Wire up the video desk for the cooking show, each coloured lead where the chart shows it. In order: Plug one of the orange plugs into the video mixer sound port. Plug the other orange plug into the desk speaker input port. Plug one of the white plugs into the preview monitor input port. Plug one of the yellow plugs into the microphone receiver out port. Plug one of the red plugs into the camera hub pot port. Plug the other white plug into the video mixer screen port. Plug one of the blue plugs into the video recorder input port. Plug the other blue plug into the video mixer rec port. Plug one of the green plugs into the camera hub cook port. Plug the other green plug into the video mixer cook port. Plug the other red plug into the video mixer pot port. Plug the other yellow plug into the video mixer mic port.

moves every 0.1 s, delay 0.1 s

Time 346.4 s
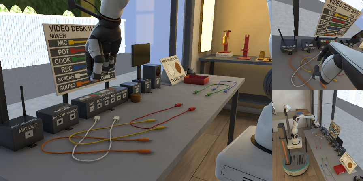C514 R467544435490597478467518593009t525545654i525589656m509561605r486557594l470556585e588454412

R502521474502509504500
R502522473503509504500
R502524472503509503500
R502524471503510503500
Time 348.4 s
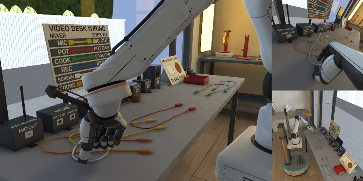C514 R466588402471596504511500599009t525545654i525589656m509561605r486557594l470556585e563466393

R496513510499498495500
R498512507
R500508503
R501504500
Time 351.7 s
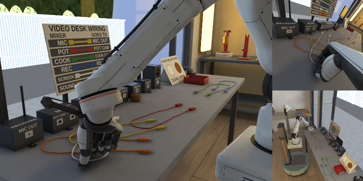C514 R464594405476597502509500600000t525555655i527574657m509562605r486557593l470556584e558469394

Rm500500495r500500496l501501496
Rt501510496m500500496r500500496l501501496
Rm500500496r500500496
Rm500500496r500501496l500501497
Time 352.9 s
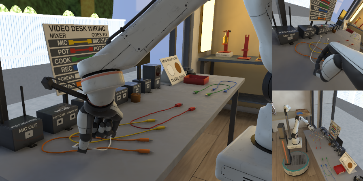C514 R464582405473596502508500600000t524556655i526574657m509563589r486559580l469559573e564465396

R500466500500500502500t501506497i502493496
R501471500i501494496r499501499
R501478500500500501500i501493496
R500488500t500507496i501492495m500500499
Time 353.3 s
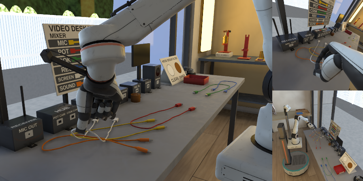C514 R464568405471596502508500600000t525556655i527574657m509564590r486560580l469559572e571461398

Rt500506497i501493496
Rt500504498i501495497
Rm500500501r500501500
Rr500500501l500500501
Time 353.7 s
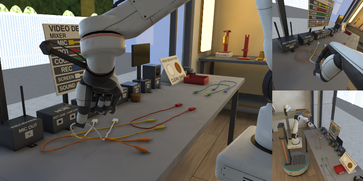C514 R464565405471596502508500600000t525556655i526574657m509564589r485561579l469559572e572460398

hold
R501494501l501500501
R501485501501500501500
R500475501
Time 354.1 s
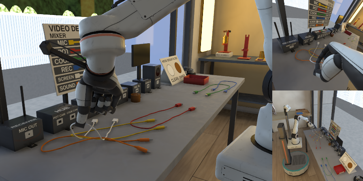C514 R464565405471596502508500600000t525556655i526574657m509564590r486561580l468559573e572460398

R500468501500500502500
R500464502500500502500t500505498
R500463502
R499463502500500502500
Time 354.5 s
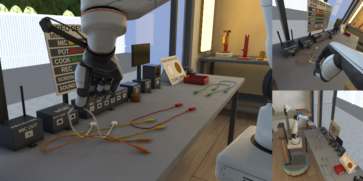C514 R464552406469595503508500600000t525556655i526574657m509564590r486561580l469559573e577458400

R500465502t500506497i501493496l500500499
R500464502501500502500t500505498i501494497r500501499
R500465502
R500464502500500502500t500506497i501494496
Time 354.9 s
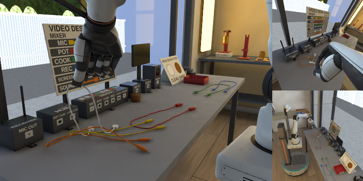C514 R463536406466594503508500600000t524556655i526574657m509564590r486561580l469559573e582456402

R500464504t501507497i502493496
R500464505500501502500t500506497m500500499
R500465506t500505498i501494497
R501465507500500502500t500506497i500494496
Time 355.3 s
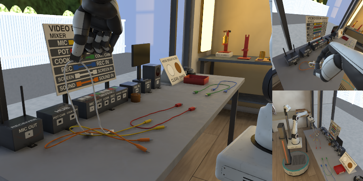C514 R463520408464593503508500600000t525556655i527574657m509564590r486561580l468559572e585455403

R501465509t500507497i501493496
R501464509501500502500t500505498i501495497
R501465509501500502500i501494497m500500501
R501465508500500502500t500506497i501493496
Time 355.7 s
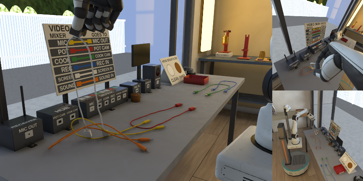C514 R463505411462592503508500600000t525556655i527574658m509564589r486561580l468559572e587454404

R501465509500500502500t500505498i501495497
R501466508t500505497i501494496
R501467508500500502500t501506497
R500471508t501507496i502492495
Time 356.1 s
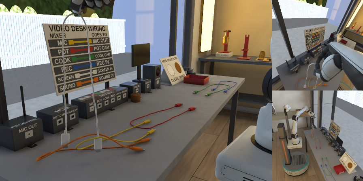C514 R463490415460591503508500600000t524556655i526574658m510564589r486561580l468559572e587454405

R501478506t501508496
R501486504501500501500t501509495i502491494
Rt501510495i502490494m500500499
Rt500508496i501491495
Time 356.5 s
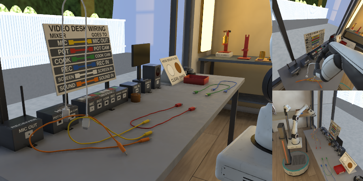C514 R463480417458591504508500600000t525556655i527574657m509564590r486561580l468559572e586454405

Rt500505497i500494496r500500499
Rt500505498i500495497
Rm500500501r499500500
Rr500500501l501500501
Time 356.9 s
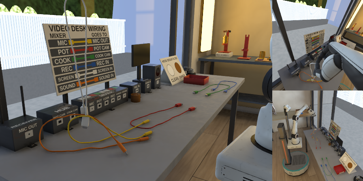C514 R463480417458591504508499600000t525556655i526574657m510564589r486561579l468559572e587454405

hold
hold
Rm500500501
hold
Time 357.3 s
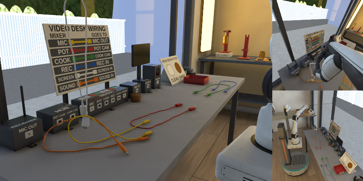C514 R463480417458591504508499600000t524556655i526574657m510564589r486561580l469559573e587454405

hold
hold
hold
hold
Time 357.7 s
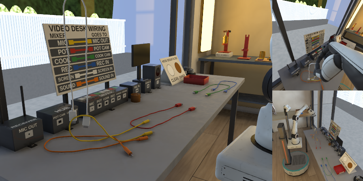C514 R463480417458591504508499600000t525556655i526574657m510564590r486561580l469559573e587454405

hold
hold
hold
hold
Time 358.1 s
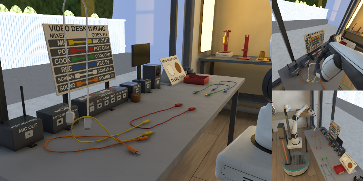C514 R463480417458591504508499600000t525556655i526574657m510564590r486561580l469559573e587454405

hold
hold
hold
hold
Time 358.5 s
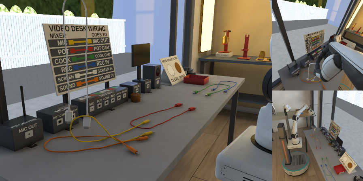C514 R463480417458591504508499600000t525556655i526574657m510564590r486561580l469559573e587454405

hold
hold
hold
hold
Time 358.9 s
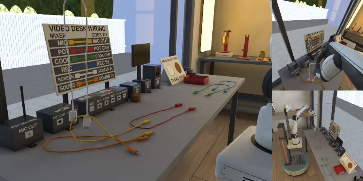C514 R463480417458591504508499600000t524556655i526574657m510564590r486561580l469559573e587454405

hold
R503499506500499500500
R504498512500498500500
R506497519500496499500
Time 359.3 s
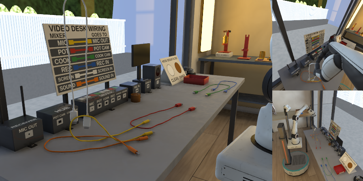C514 R463480418458591504508499600000t525556655i526574657m510564590r486561580l469559573e587454405

R507497525501495499500t500506497i501493496
R509497532501494499500t500505497i501494496m500500499r499500499
R511496537501493499500t501506497i502493496l500500499
R512495544502492499500t501507497i502492496
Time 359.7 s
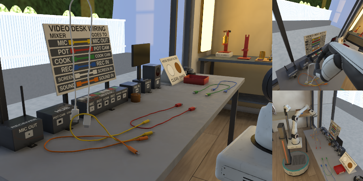C514 R465480428459591502500498600000t524556655i526574657m510564590r486561580l469559573e593453408

R514495550503491499500t501508496i502492495
R515496552503490499500t500509495i501491494
R517496552503490500500t500510495i501490494
R518496550504490500500
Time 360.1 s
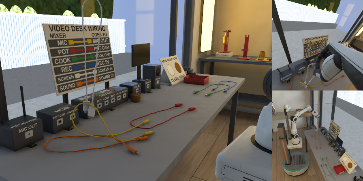C514 R471478448462592499486496599000t525556655i527573657m510564589r485561580l468559572e602451411

R520496550505491500500
R522497549505491500500
R523498548506490500500
R524498546506490500500
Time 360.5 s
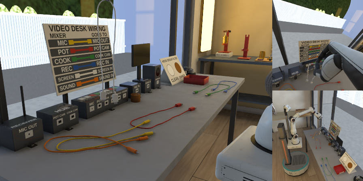C514 R479478469463593498470491595000t525556655i527573657m510564589r485561580l468559572e610451410

R524498545506491500500
R523499541506492500500
R521499537506492501500
R520499535506492501500
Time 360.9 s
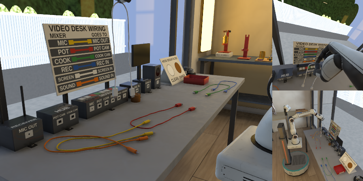C514 R488477488464593499456484589000t525556655i527573657m510564589r485561580l468559572e613451408

R519500534505493501500
R518500532504494501500
R518499531504494501500
R517499529505494501500
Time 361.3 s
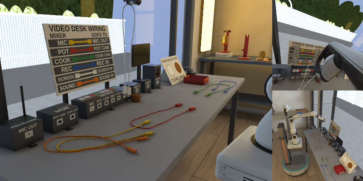C514 R496477502463593502446477581000t525556655i527573657m510564589r485561580l468559572e611451408

R517500529505494501500
R517500529504494502500
R517499530503494502500
R517500531504494502500
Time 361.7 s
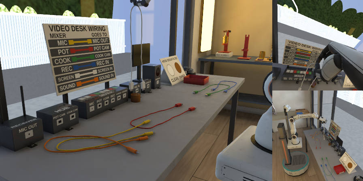C514 R503477515462592504439471574000t525556655i527573657m510564589r485561580l468559572e609451411

R518501532504494502500
R519502536505493502500
R519503538505493502500
R520506542505494502500
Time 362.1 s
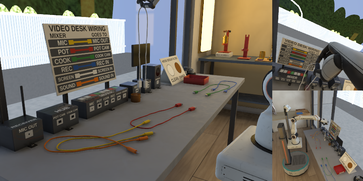C514 R510477530459591506432466565000t525556655i527573657m510564589r485561580l468559572e605452419

R521508545505495503500
R520510547505497503500
R518512546505498503500
R516513544505498503500
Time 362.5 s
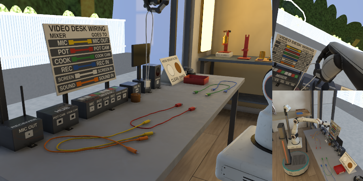C514 R518481550456589509429459557000t525556655i527573657m510564589r485561580l468559572e602454433

R516513543505498503500
R515511539504499503500
R513510534504500503500
R511508529504500503500
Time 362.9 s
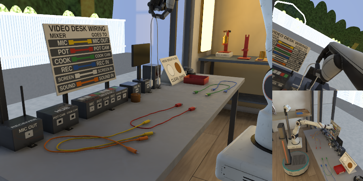C514 R525486569452587513428453551000t525556655i527573657m510564589r485561580l468559572e601460449

R510507526503500502500
R508506521503500502500
R506505516
R505503512502500501500
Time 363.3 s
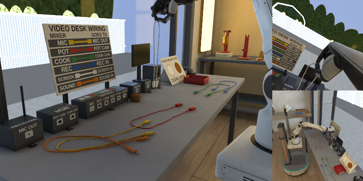C514 R528489581450585516429449549000t525556655i527573657m510564589r485561580l468559572e602466459

R504502508
R502500503501500501500
Rt501508496i502492495
Rt500506497i501494496r500501499
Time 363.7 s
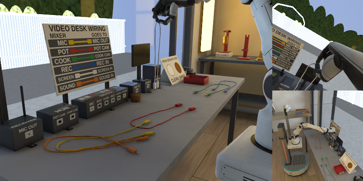C514 R530491585449584517429447547000t525556655i527573657m510564589r485561580l468559572e602469463

Rt500505498i501495497
Rr500500501l501500501
Rm500500501
hold
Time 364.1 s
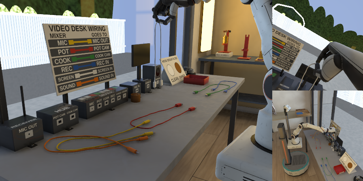C514 R530491585449584517430447547000t525556655i526574657m510564589r485561579l468559572e602468462

R500498498
hold
R500499498
R500499498
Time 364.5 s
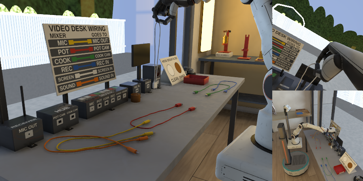C514 R530490585449584517430447547000t525556655i527574657m510564590r485561581l469559573e602468462

hold
hold
hold
hold
